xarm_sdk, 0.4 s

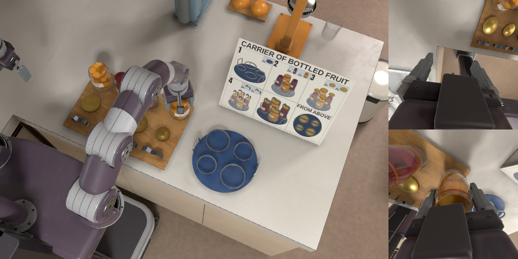R 524 -208 1011, -1 0 -100, 66 -75 -1, 80. L 334 304 1183, 0 0 -100, 0 -100 0, 94. Base. Camera -11 -515 2330, 33 15 -93, 41 -91 0
right.set_servo_cartesian([524.3, -208.1, 1010.9, -179.6, 0.3, 41.4])
right.set_gripper_position(721)
left.set_servo_cartesian([334.1, 304.2, 1182.6, 180.0, 0.2, 0.0])
left.set_gripper_position(850)
base.move(0.0, 0.0, 0.0)

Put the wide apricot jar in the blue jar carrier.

right.set_servo_cartesian([491.3, -270.0, 1051.6, -179.6, 0.4, 34.5])
right.set_gripper_position(630)
left.set_servo_cartesian([332.4, 304.1, 1183.1, 180.0, 0.1, 0.0])
